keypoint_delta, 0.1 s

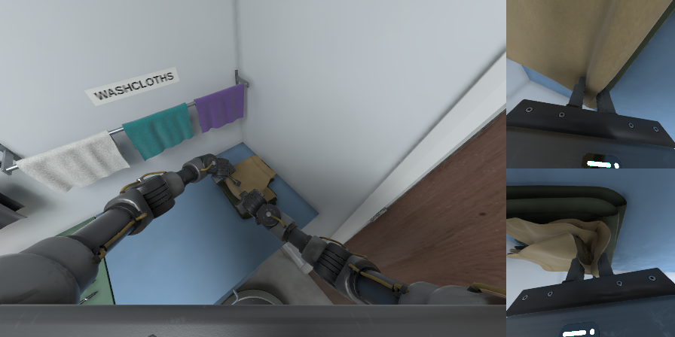R -40 758 436, -22 80 55, -77 21 -61, 21. L -142 758 569, -4 89 46, -76 27 -59, 21. Base. Head 0 50. Camera 1622, 0 77 64, 100 0 0

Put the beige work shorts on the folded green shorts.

R500501500504497504497500499 L501501500495501497503498503 B500500500
